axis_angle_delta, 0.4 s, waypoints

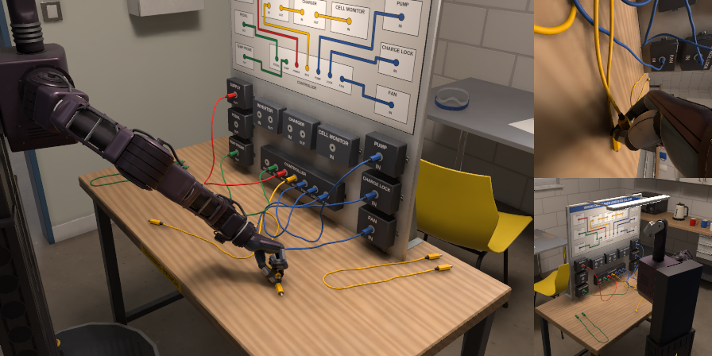R 491 -450 819, 2 -64 -76, 100 4 0, 0, tips 13 36 103, 14 45 104, 6 36 60, -9 34 53, -18 33 48. Base. Camera 105 -1334 1568, 34 83 -45, 93 -38 0

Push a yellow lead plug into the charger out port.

position: 0.4 0.1 1.5; gripper: 0.0; thumb: 0.0 -0.6 0.1; index: -0.1 0.4 0.1; middle: 0.0 0.0 -0.1; ring: 0.0 0.0 0.1; little: 0.0 0.0 0.0
base: 0.0 0.0 0.0
